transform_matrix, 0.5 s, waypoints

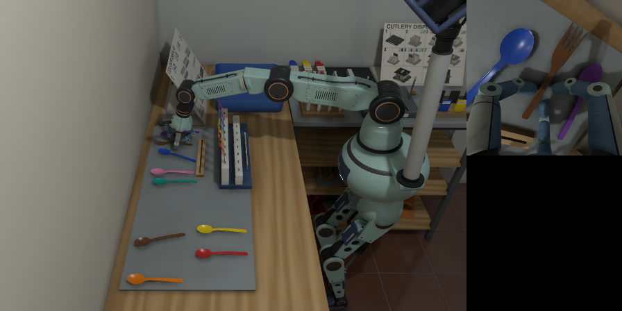R 743 -114 862, 21 0 -98, -6 -100 -1, 27, tips 0 -22 132, 19 11 132, -19 11 133. Base. Camera 531 1266 1973, -1 -76 -65, -100 0 2
matrix: 0.976 -0.058 0.211 0.743 -0.058 -0.998 -0.003 -0.114 0.211 -0.009 -0.977 0.862; gripper: 0.027; thumb: 0.000 -0.022 0.132; index: 0.019 0.011 0.132; middle: -0.019 0.011 0.133
base: 0.000 0.000 0.000

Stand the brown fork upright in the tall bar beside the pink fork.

matrix: 0.976 -0.058 0.212 0.743 -0.058 -0.998 -0.003 -0.115 0.212 -0.009 -0.977 0.859; gripper: 0.015; thumb: 0.000 -0.015 0.131; index: 0.012 0.007 0.130; middle: -0.013 0.007 0.130
base: 0.000 -0.001 0.000
